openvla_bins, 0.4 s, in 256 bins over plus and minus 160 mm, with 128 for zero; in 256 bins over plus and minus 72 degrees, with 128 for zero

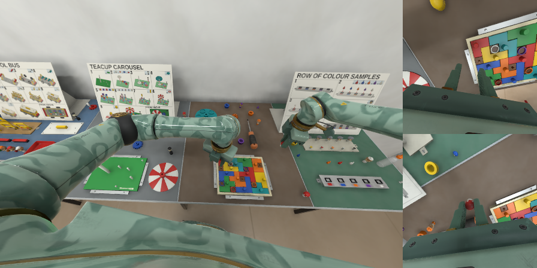R 363 39 588, 1 59 80, -27 78 -57, 18. L 64 110 551, -1 60 80, 86 41 -30, 36. Base. Camera 584, 0 -60 -80

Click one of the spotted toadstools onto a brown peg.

69 164 107 128 129 130 0 51 93 154 129 101 93 83 128 128 128
